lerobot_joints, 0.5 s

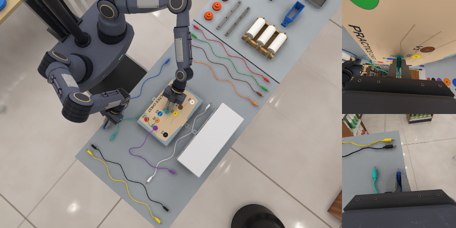R joints -1 58 8 119 -81 77 -1, 349 -282 875, -4 -76 -65, -100 6 0, 11. L joints 22 66 40 83 -16 32 -74, 566 -7 923, 12 -74 -67, 99 16 0, 11. Torso joints 577. Base. Camera 717 -156 2131, -10 12 -99, 78 62 -1
{"right_j1.pos": -1.3, "right_j2.pos": 58.3, "right_j3.pos": 8.2, "right_j4.pos": 119.2, "right_j5.pos": -81.3, "right_j6.pos": 77.0, "right_j7.pos": -0.6, "right_grip.pos": 10, "left_j1.pos": 21.9, "left_j2.pos": 66.4, "left_j3.pos": 40.3, "left_j4.pos": 83.4, "left_j5.pos": -15.8, "left_j6.pos": 32.1, "left_j7.pos": -74.0, "left_grip.pos": 10, "t1.pos": 576.8, "forward.pos": 0.0, "left.pos": 0.0, "turn_left.pos": 0.0}

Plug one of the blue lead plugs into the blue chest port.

{"right_j1.pos": -1.3, "right_j2.pos": 58.1, "right_j3.pos": 8.3, "right_j4.pos": 119.2, "right_j5.pos": -81.1, "right_j6.pos": 77.1, "right_j7.pos": -0.9, "right_grip.pos": 0, "left_j1.pos": 20.7, "left_j2.pos": 65.6, "left_j3.pos": 39.1, "left_j4.pos": 83.5, "left_j5.pos": -16.1, "left_j6.pos": 32.3, "left_j7.pos": -72.5, "left_grip.pos": 0, "t1.pos": 575.6, "forward.pos": -0.1, "left.pos": 0.0, "turn_left.pos": 0.0}
